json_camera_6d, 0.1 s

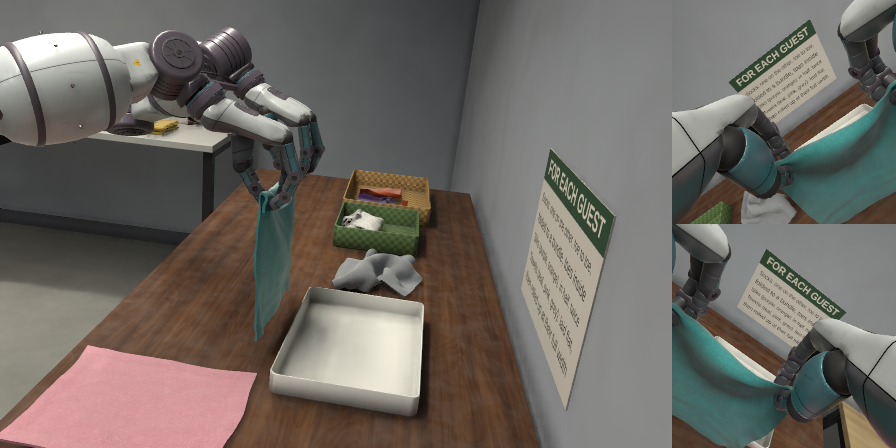R -106 -44 1022, 12 95 29, 99 -9 -10, 1, tips 22 47 152, 30 69 154, 6 68 153. L -79 -101 1190, 11 95 29, -97 4 26, 2, tips 22 -47 152, 29 -70 154, 6 -70 154. Base. Camera 1402, 9 -94 -33
{"right": {"position": [-0.106, -0.044, 1.022], "rotation": [0.065, -0.302, 0.951, 0.991, -0.092, -0.097], "gripper": 0.001, "thumb": [0.022, 0.047, 0.152], "index": [0.030, 0.069, 0.154], "middle": [0.006, 0.068, 0.153]}, "left": {"position": [-0.079, -0.101, 1.190], "rotation": [-0.236, 0.312, -0.921, -0.965, 0.035, 0.259], "gripper": 0.002, "thumb": [0.022, -0.047, 0.152], "index": [0.029, -0.070, 0.154], "middle": [0.006, -0.070, 0.154]}, "base": [0.000, 0.000, 0.000]}

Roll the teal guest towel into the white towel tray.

{"right": {"position": [-0.106, -0.044, 1.022], "rotation": [0.064, -0.301, 0.951, 0.991, -0.091, -0.096], "gripper": 0.000, "thumb": [0.022, 0.055, 0.149], "index": [0.030, 0.061, 0.152], "middle": [0.006, 0.066, 0.152]}, "left": {"position": [-0.079, -0.101, 1.190], "rotation": [-0.236, 0.312, -0.920, -0.965, 0.036, 0.259], "gripper": 0.000, "thumb": [0.023, -0.055, 0.150], "index": [0.029, -0.062, 0.151], "middle": [0.006, -0.067, 0.152]}, "base": [0.000, 0.000, 0.000]}
